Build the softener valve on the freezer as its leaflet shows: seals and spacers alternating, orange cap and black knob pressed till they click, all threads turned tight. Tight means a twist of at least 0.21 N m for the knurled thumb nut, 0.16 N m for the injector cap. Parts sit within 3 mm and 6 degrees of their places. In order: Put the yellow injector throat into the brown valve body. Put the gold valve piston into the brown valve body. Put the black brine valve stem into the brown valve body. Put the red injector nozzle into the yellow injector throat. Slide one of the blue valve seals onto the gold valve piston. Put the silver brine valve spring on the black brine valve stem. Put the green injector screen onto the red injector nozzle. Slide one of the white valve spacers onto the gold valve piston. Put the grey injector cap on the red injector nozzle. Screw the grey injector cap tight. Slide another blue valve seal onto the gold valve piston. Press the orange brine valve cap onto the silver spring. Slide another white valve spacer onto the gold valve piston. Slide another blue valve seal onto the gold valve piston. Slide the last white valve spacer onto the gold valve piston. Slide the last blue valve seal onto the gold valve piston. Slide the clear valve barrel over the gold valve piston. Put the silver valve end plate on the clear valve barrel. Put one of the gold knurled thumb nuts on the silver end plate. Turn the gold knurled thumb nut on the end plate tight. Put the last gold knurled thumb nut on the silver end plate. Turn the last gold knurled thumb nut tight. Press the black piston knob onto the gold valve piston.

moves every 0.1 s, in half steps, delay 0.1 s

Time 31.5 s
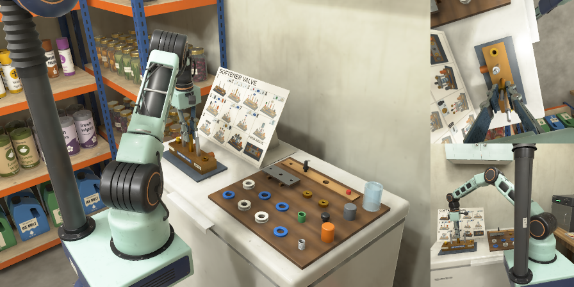C528 R466666587501600500418501442019e465566505

hold
R500504500500500500515
hold
hold
hold
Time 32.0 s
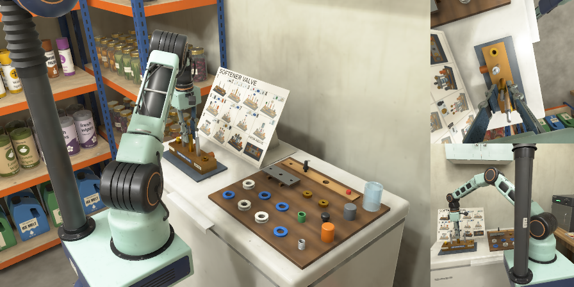C528 R466667587501600500418501442030e465566505

R500488500
R500468500
R500442500
R501418498
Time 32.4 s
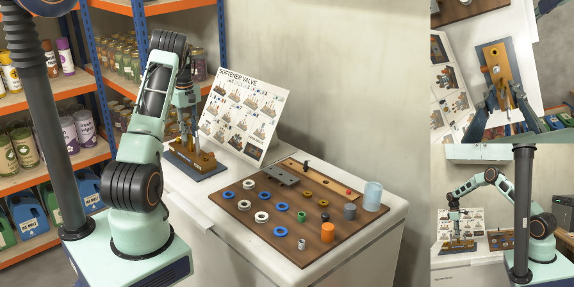C528 R466663587501600500418501442034e464565504

R518414488
R545430468
R568458453
R582488443
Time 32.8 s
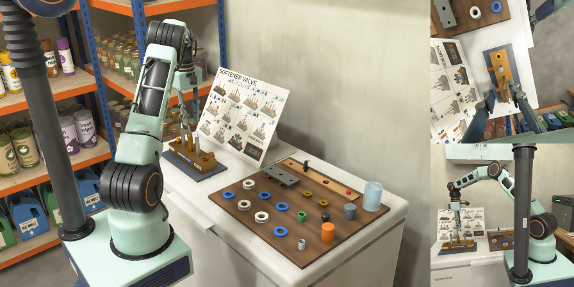C528 R470647584501600501419501442034e465558498

R590506439
R590510439
R590510439
R589510441
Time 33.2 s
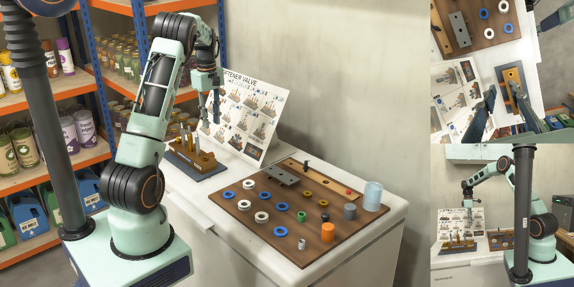C528 R489646571501600501418501442034e472552488

R592510443
R594508447
R597510454
R601510459
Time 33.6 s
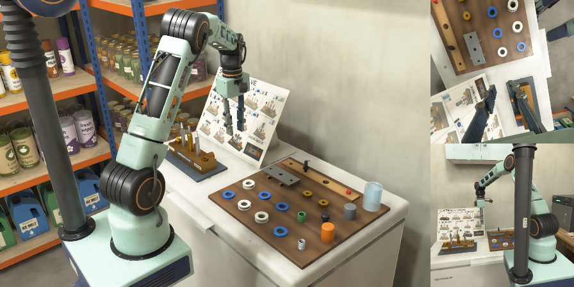C528 R509648558501600501419501442034e479550480

R603510465
R605508474
R606508485
R610508497
